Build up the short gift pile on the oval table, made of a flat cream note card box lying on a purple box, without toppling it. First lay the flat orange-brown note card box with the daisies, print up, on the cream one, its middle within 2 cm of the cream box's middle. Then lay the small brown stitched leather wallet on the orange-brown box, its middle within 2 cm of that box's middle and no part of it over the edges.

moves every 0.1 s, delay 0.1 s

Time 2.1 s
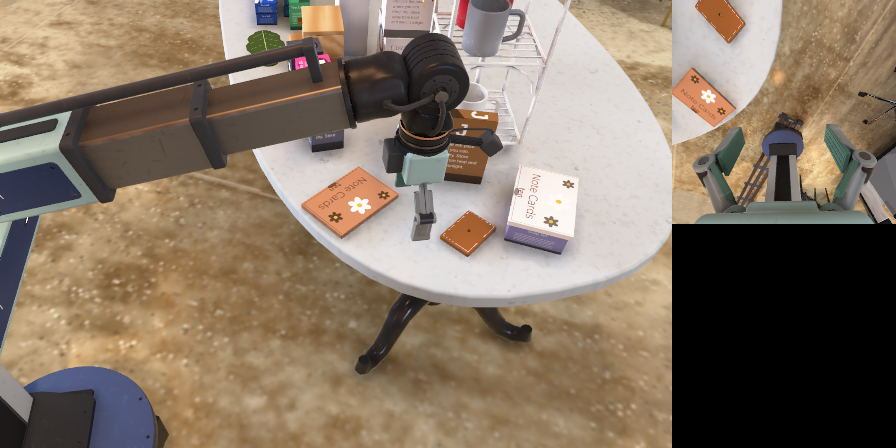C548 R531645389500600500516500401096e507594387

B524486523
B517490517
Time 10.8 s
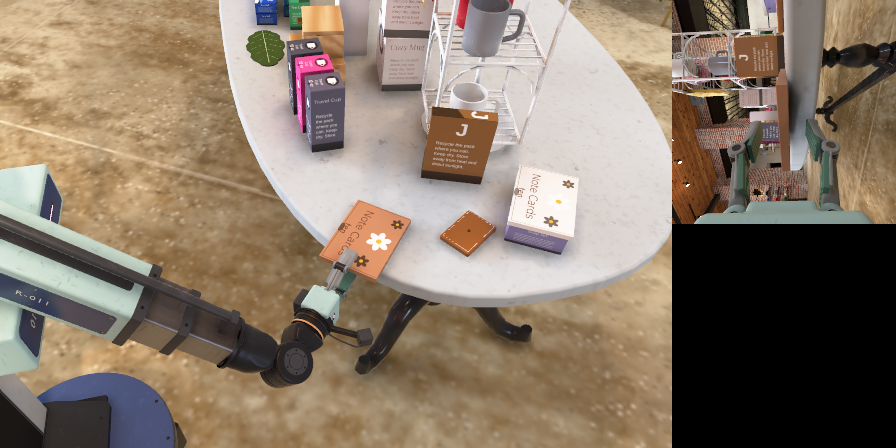C548 R507707407547500588500600500055e460693359

R500500500500500500460
R500500500500500500460
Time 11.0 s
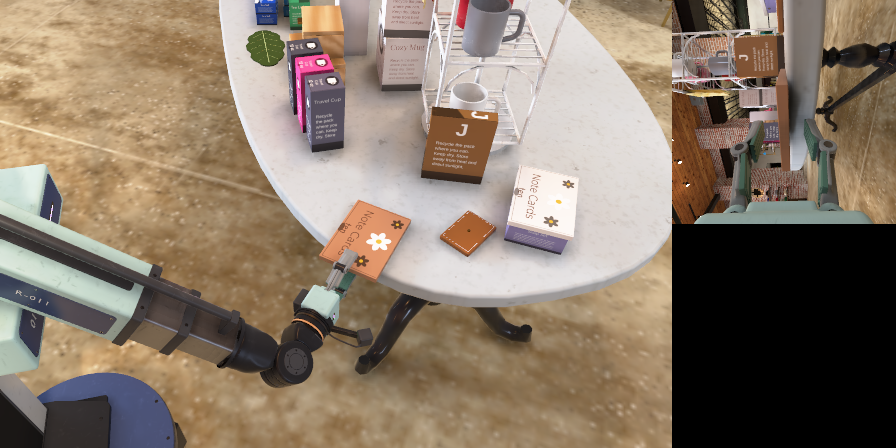C548 R507707407547500588500600500030e460693359

R500500500500500500469
hold
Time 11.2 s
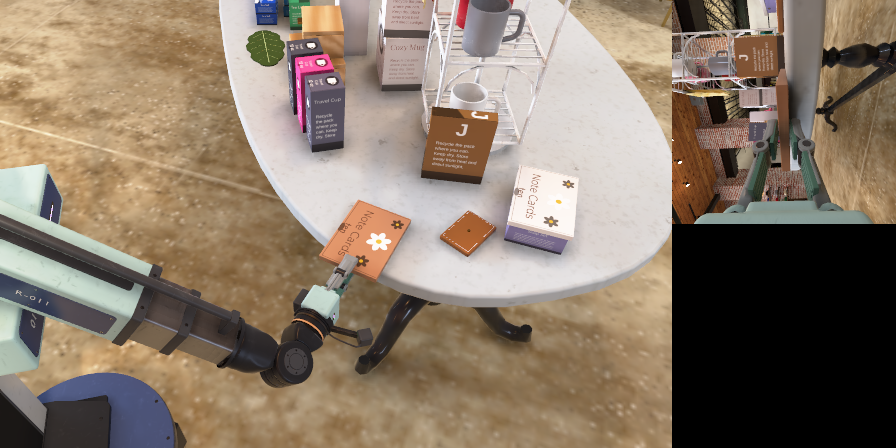C548 R507707407547500588500600500012e460693359

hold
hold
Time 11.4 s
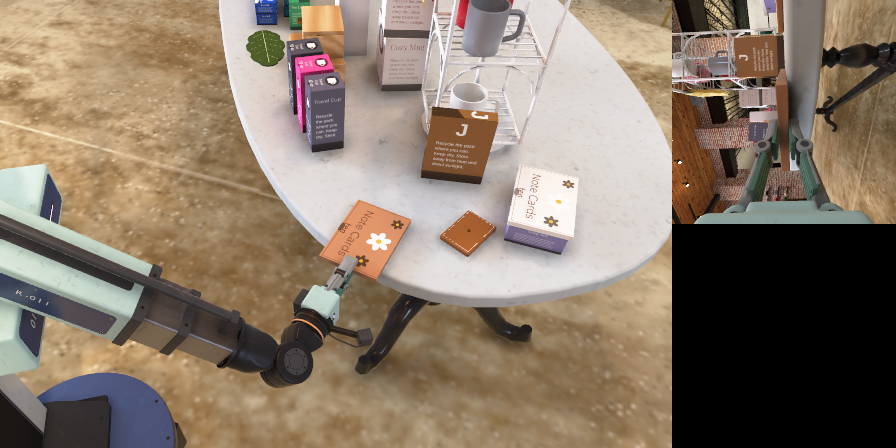C548 R507707407547500588500600500011e460693359

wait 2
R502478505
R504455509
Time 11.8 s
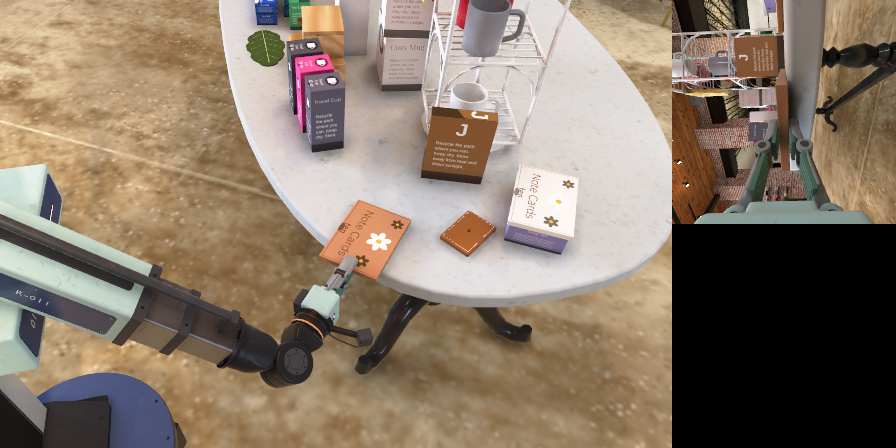C548 R507707407547500588500600500011e460693359

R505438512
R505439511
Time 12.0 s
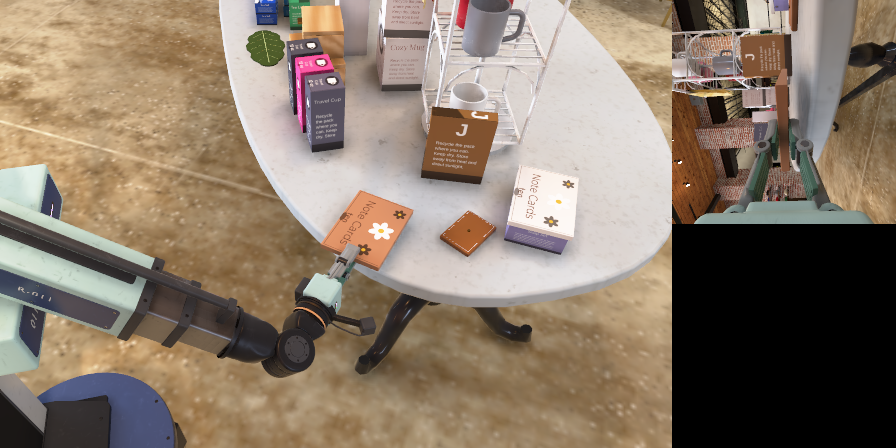C548 R508697409547501588499600499013e460687360

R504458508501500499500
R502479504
